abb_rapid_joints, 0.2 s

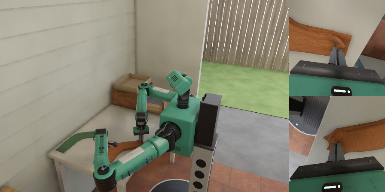R joints 91 11 -98 126 -94 83 -14, 335 34 31, 0 0 -100, 78 63 0, 3. L joints 79 68 -83 123 84 -89 60, 470 324 30, 1 0 -100, -10 100 0, 4. Torso joints 519. Base. Camera -263 1246 1067, 38 -81 -44, -90 -43 1
T_ROB_R: MoveAbsJ [91.3,11.4,-97.9,125.8,-93.6,83.3,-14.4], vmax, fine, tool0;
T_ROB_R: g_MoveTo 2.6;
T_ROB_L: MoveAbsJ [78.6,68.1,-83.3,123.1,83.7,-88.6,60.5], vmax, fine, tool0;
T_ROB_L: g_MoveTo 3.8;
Set_torso [519.5];
Set_base [0.0,0.0,0.0];

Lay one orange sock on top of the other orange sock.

T_ROB_R: MoveAbsJ [91.6,11.1,-98.7,125.9,-93.9,82.4,-14.1], vmax, fine, tool0;
T_ROB_R: g_MoveTo 1.1;
T_ROB_L: MoveAbsJ [78.1,68.3,-83.5,123.3,83.3,-88.2,60.6], vmax, fine, tool0;
T_ROB_L: g_MoveTo 1.2;
Set_torso [521.8];
Set_base [0.1,0.0,0.0];
